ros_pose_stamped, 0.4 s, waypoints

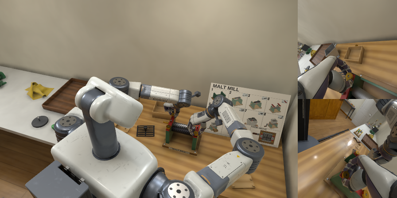R 587 -42 875, 0 -1 -100, -45 89 -1, 18, tips 15 31 124, 24 63 125, 6 63 126, -10 41 57, -21 41 52. L 639 132 876, 0 0 -100, -40 -92 0, 17, tips 15 -30 124, 24 -62 126, 6 -62 125, -9 -41 57, -21 -41 52. Base. Camera -201 -365 1780, 61 49 -63, 60 -80 -3
right_pose: {position: {x: 0.5870, y: -0.0416, z: 0.8754}, orientation: {x: 0.232, y: -0.973, z: 0.005, w: 0.001}}
right_gripper: {position: 0.0177}
right_thumb: {thumb_x: 0.0146, thumb_y: 0.0306, thumb_z: 0.1241}
right_index: {index_x: 0.0240, index_y: 0.0634, index_z: 0.1254}
right_middle: {middle_x: 0.0059, middle_y: 0.0632, middle_z: 0.1257}
right_ring: {ring_x: -0.0096, ring_y: 0.0408, ring_z: 0.0570}
right_little: {little_x: -0.0214, little_y: 0.0408, little_z: 0.0522}
left_pose: {position: {x: 0.6386, y: 0.1319, z: 0.8758}, orientation: {x: -0.979, y: 0.204, z: -0.002, w: 0.000}}
left_gripper: {position: 0.0171}
left_thumb: {thumb_x: 0.0152, thumb_y: -0.0298, thumb_z: 0.1241}
left_index: {index_x: 0.0238, index_y: -0.0619, index_z: 0.1258}
left_middle: {middle_x: 0.0062, middle_y: -0.0619, middle_z: 0.1250}
left_ring: {ring_x: -0.0094, ring_y: -0.0409, ring_z: 0.0570}
left_little: {little_x: -0.0212, little_y: -0.0407, little_z: 0.0521}
base: {forward: 0.0000, left: 0.0000, turn_left: 0.000}

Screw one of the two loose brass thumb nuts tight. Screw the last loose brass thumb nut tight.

right_pose: {position: {x: 0.5870, y: -0.0416, z: 0.8754}, orientation: {x: -0.139, y: -0.990, z: 0.002, w: 0.001}}
right_gripper: {position: 0.0034}
right_thumb: {thumb_x: 0.0170, thumb_y: 0.0505, thumb_z: 0.1182}
right_index: {index_x: 0.0220, index_y: 0.0537, index_z: 0.1224}
right_middle: {middle_x: 0.0059, middle_y: 0.0536, middle_z: 0.1217}
right_ring: {ring_x: -0.0102, ring_y: 0.0424, ring_z: 0.0560}
right_little: {little_x: -0.0212, little_y: 0.0413, little_z: 0.0517}
left_pose: {position: {x: 0.6386, y: 0.1319, z: 0.8758}, orientation: {x: -0.838, y: 0.545, z: -0.002, w: -0.003}}
left_gripper: {position: 0.0028}
left_thumb: {thumb_x: 0.0171, thumb_y: -0.0487, thumb_z: 0.1181}
left_index: {index_x: 0.0220, index_y: -0.0512, index_z: 0.1224}
left_middle: {middle_x: 0.0056, middle_y: -0.0534, middle_z: 0.1216}
left_ring: {ring_x: -0.0103, ring_y: -0.0427, ring_z: 0.0558}
left_little: {little_x: -0.0209, little_y: -0.0406, little_z: 0.0526}
base: {forward: 0.0000, left: 0.0001, turn_left: 0.000}
